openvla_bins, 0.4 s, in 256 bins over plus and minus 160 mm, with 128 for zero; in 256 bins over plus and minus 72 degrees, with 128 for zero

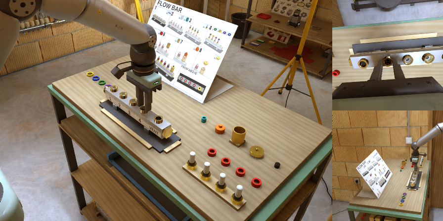R -68 -18 951, -2 80 59, -68 -45 58, 26. Base. Camera 668, 2 -80 -59

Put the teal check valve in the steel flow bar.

132 122 125 128 128 128 60 128 128 128
